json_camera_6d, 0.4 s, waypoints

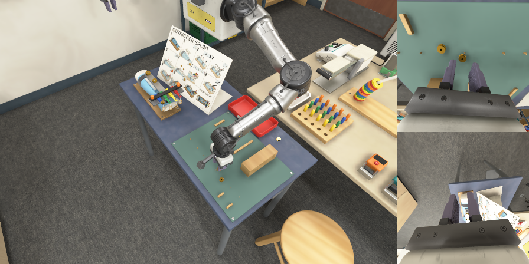R -442 -633 1205, 1 59 80, 77 -52 38, 20. L 90 131 991, 0 59 80, -43 -73 54, 30. Base. Camera 927, -1 -60 -80
{"right": {"position": [-0.442, -0.633, 1.205], "rotation": [-0.643, -0.613, 0.459, 0.766, -0.520, 0.378], "gripper": 0.020}, "left": {"position": [0.090, 0.131, 0.991], "rotation": [-0.904, 0.346, -0.251, -0.427, -0.727, 0.538], "gripper": 0.030}, "base": [0.000, 0.000, 0.000]}

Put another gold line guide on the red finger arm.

{"right": {"position": [-0.442, -0.633, 1.204], "rotation": [-0.643, -0.613, 0.459, 0.766, -0.520, 0.378], "gripper": 0.020}, "left": {"position": [0.090, 0.155, 1.022], "rotation": [-0.906, 0.343, -0.248, -0.423, -0.728, 0.540], "gripper": 0.030}, "base": [0.000, 0.000, 0.000]}
